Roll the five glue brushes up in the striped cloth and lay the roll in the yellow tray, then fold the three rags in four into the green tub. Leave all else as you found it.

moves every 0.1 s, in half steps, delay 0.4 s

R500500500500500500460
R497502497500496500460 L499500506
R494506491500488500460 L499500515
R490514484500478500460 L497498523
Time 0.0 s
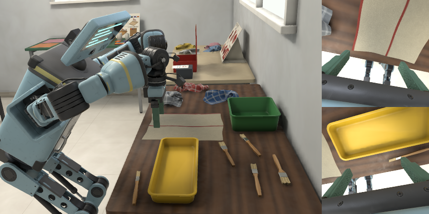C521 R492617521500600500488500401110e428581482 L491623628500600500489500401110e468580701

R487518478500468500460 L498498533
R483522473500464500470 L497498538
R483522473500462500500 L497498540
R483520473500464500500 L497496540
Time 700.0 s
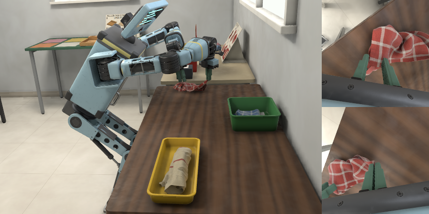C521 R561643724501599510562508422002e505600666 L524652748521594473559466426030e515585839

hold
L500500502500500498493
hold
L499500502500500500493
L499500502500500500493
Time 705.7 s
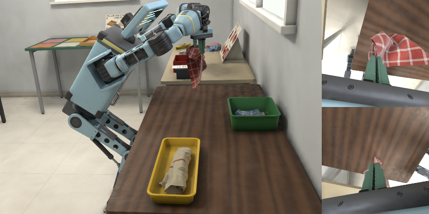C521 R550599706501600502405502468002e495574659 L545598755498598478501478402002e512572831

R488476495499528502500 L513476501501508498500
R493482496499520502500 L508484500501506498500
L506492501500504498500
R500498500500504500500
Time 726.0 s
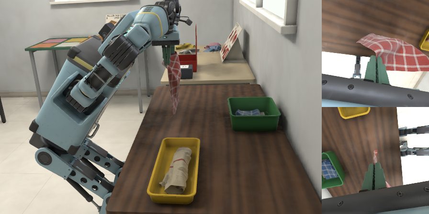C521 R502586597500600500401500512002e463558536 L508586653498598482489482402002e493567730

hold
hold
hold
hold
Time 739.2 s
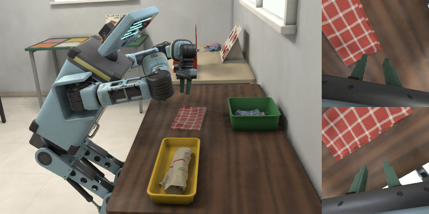C521 R494643640519598497449508414036e494598565 L522642664488599490442502581036e501602741

R498506527499486502500 L488508482500536500500
R500504525499488502500 L488506482500536500500
R498504527499488502500 L488508482502536500500
R498506527499486502500 L490508484501536498500
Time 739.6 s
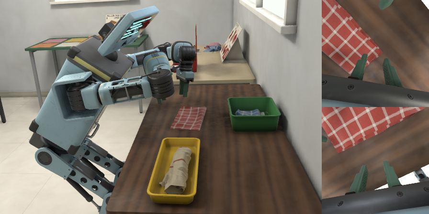C521 R494645646517598497458505409036e495598571 L519643661487599494466501594036e503602737

R498506527497486503500 L490506482500536498500
R498506527497488503500 L490506484500534500500
R499504521498490500500 L491506488502528500500e506494480
R499504515500492500500 L494504491500520500500
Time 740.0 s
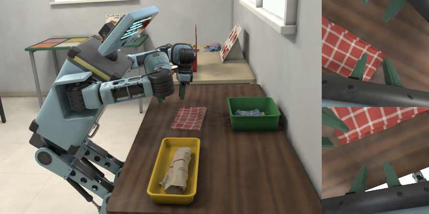C521 R493646651515599497467503406036e495599577 L516645657486599498493501600036e505604732

L496502493500510500500
hold
hold
L500500502500500500500
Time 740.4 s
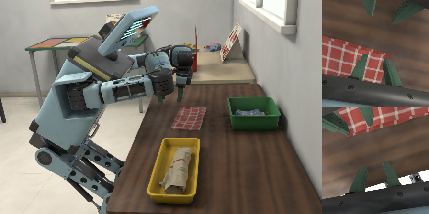C521 R493647657514599497476500403036e495600582 L514646654487599502518500598036e507604728

B501500500
B509501500
L500500500 B524503500
B539506501
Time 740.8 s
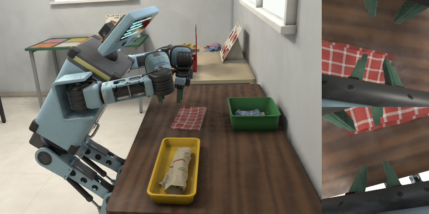C521 R493647658514599497478500403036e495600583 L514647653487599503522500598036e507604726

B549507501
B549507501
B542506501
B527504501
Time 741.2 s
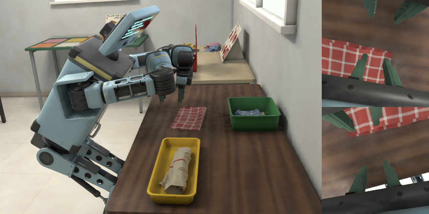C521 R496647658515599497478501403036e499600583 L517646653487599503522500597036e511604727

B510502500
hold
hold
hold
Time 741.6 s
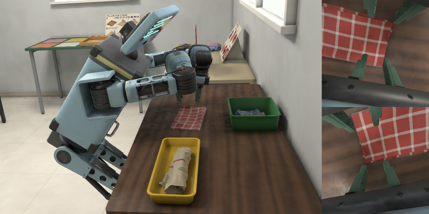C521 R518647658514599497478500402036e520600584 L539647654486599503522500598036e531604728

hold
hold
hold
R500508500 L500508500
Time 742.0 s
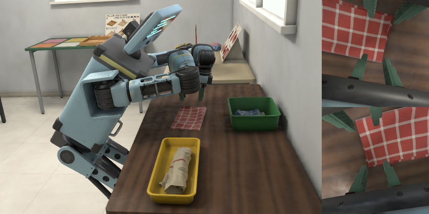C521 R520647659514599497478500402036e523600584 L541646654487599503522500598036e534604728

R504518501500502500500 L502518500500502500500
R507528503 L504528501500504500500
R507534503500504500500 L504534501500504500500
R504538501 L504538501
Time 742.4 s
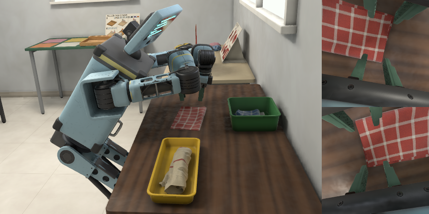C521 R520647659514599497478500402036e522600584 L541647654487599503522500598036e534604728

R502538501 L502538500
R500530502 L500532500
R500522500 L500522500
R500510500 L500510500
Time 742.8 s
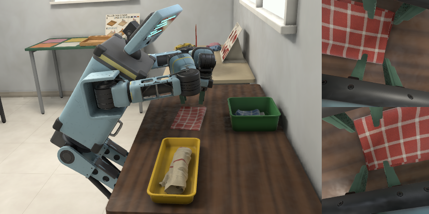C521 R521653659514599497476500403036e523603584 L542652654487599503524500597036e534607728

R500504500
L500500500
hold
hold
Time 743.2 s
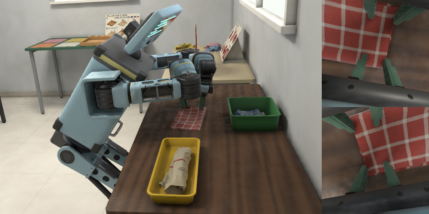C521 R522659659514599497476500403036e523607585 L542659654487599503524500597036e534611728

R500502500 L500502500
R502504500 L500506500
R502506500 L498508500
R502508500 L498506500
R500508500 L500506500
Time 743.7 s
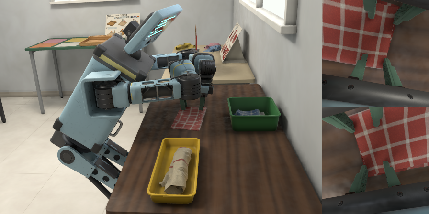C521 R522660659514599497476500403036e523607585 L542659654487599503524500597036e534611728

R500506500 L500506500
hold
L500506500
hold
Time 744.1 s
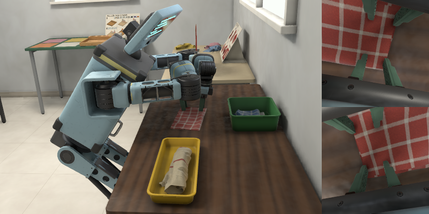C521 R522661659514599497476500403036e523608584 L542661654487599503524500597036e534612728

hold
R501506496500500500493 L500506498500500502493
R498506492 L496506493
R497506488500500500493 L495506487
R499506486 L497506486500502500493
R498506484500500502493 L497506486
R496508484 L497506486498500500493
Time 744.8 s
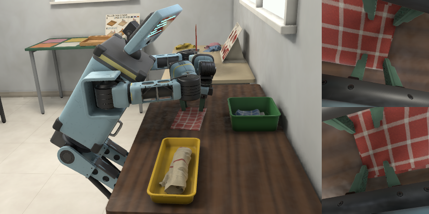C521 R522661659514599497476500403030e523608584 L542661654487599503524500597034e534612728

R497508488500500500494 L497506488
L499508494500500500494
R500506498498500500497
L500506500500500502497
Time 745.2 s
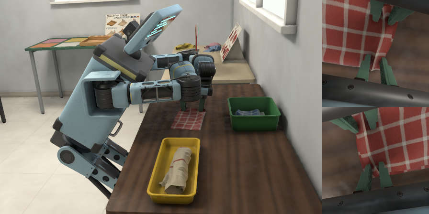C521 R521661656514599497476500403016e523608582 L541661652487599504525499597022e535612726

R500506500500500500497
L500506500500500502497
hold
hold
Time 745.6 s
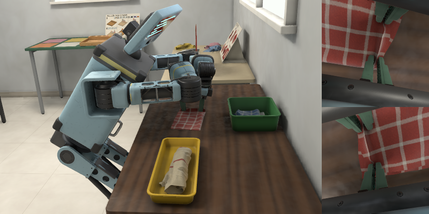C521 R521661655514599497476500403004e523608580 L541661650487599504525499597010e535612725

R500498500500500500526
R499496502
R499496506 L500506500498500500504
R503498512
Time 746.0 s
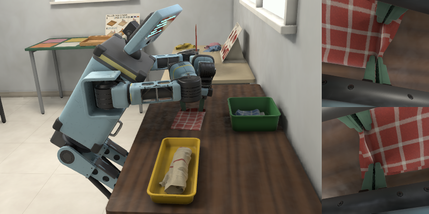C521 R521661655514599497476500403002e523608580 L541661650487599504525499597004e535612724

R506500515 L500506500500500500500
R504500516
R502502508
R502502501
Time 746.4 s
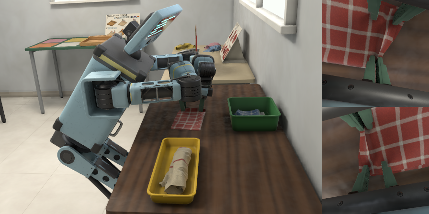C521 R521661656514599497476500403028e523608581 L541661650487599503525500597005e535612724

R502502500
hold
hold
R500500502500500500506
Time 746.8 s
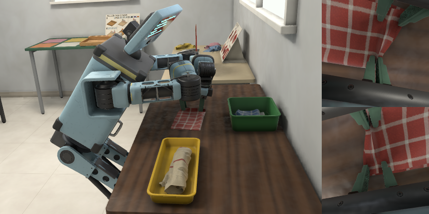C521 R521661658514599496476500403028e523608584 L541661650487599503525500597005e535612724

hold
hold
hold
hold
R502502501
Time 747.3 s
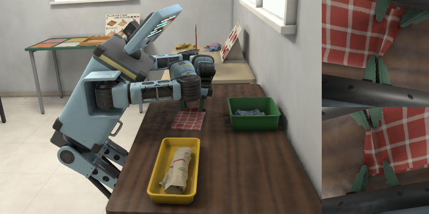C521 R521661659514599497476500403034e523608584 L541661650487599503525500597005e535612724

R502506501
R502508500
R502508500
hold
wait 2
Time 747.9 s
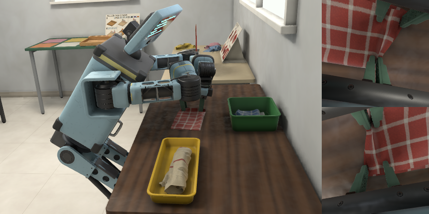C521 R522661659514599496476500403034e523608584 L541661650487599503525500597005e535612724

hold
R501508496500500500493
R500508492
R498506490502500500493
R497508486
R499508486500500500493
R499508486
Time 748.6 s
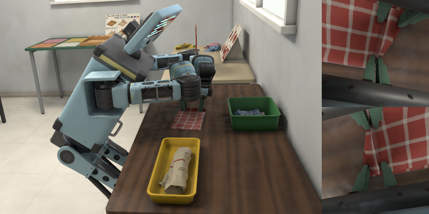C521 R522661658514599496476499403027e523609584 L541661650487599503525500597005e535612724

R500506490500500500495
hold
R499508496500500500496
hold
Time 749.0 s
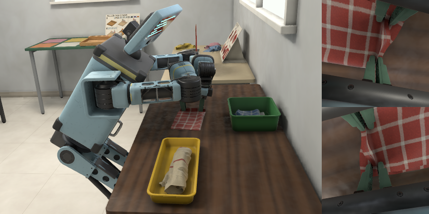C521 R521661656514599496476500403014e523609582 L541661650487599503525500597005e535612724

R500508498500500500496
R501508498500500500504
hold
hold
